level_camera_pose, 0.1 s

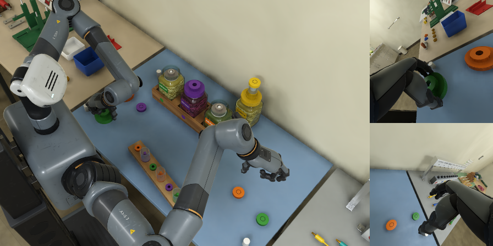R 239 956 525, -1 100 -1, 99 1 -15, 85, tips 17 -4 124, 28 97 125, 6 98 124, -13 40 66. L -298 1147 887, 1 100 0, 89 -1 -46, 70, tips 17 -3 124, 28 -90 125, 6 -90 124, -13 -40 59. Base. Camera 1207, 1 81 59, 100 -1 0
R560739381499600499599501485085t500500500i500500500m500500500r500500500 L426787472501600500589499454070t500500500i500500500m500500500r500500500 B500500500

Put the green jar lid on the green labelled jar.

Ri500499500r500500499 L426787472501600500589499454056t501487500i500506500m500508499r500499499
